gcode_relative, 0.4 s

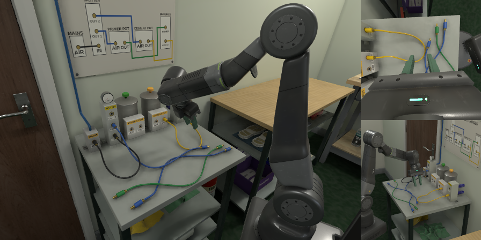R 467 -165 973, -15 -39 -91, -93 38 -1, 34. Camera 178 518 1398, 39 -78 -48, -88 -46 4

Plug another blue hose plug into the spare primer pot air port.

G91 G1 X-30.7 Y-20.1 Z-42.4 A0.0 B0.3 C-16.0 S34.4
